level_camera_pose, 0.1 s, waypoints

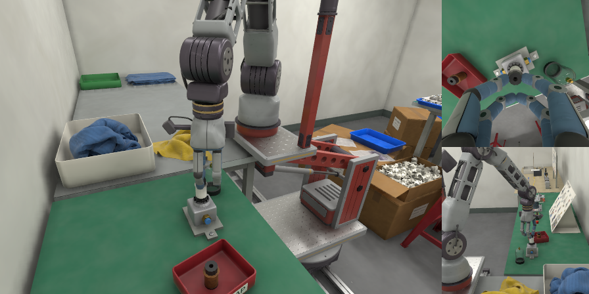R -23 315 468, 0 100 0, 1 0 100, 18, tips 18 -17 146, 18 17 147, -18 7 143, -18 -6 143. Camera 433, 1 45 89, 100 -1 0
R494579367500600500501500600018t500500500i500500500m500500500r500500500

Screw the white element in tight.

R494579367500600500513500599020t500498500i500500499r500499500
